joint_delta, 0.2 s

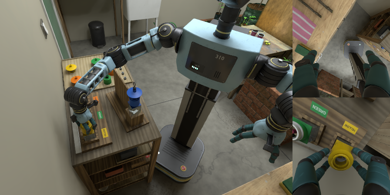R joints 52 48 -48 69 -118 91 109, 545 -389 954, 0 -1 -100, 13 99 -1, 53, tips 18 -35 131, 19 34 130, -19 35 131, -19 -35 131. L joints 91 80 -72 133 -77 103 -36, 341 278 1153, 0 0 -100, 0 -100 0, 112, tips 19 66 131, 19 -66 131, -19 -66 131, -19 66 131. Torso joints 801. Base. Camera 812 89 1708, -59 -33 -74, -54 84 5

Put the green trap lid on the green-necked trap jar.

R519512508522509533508501t500500500i500500501m500501500r500500500 B500500500
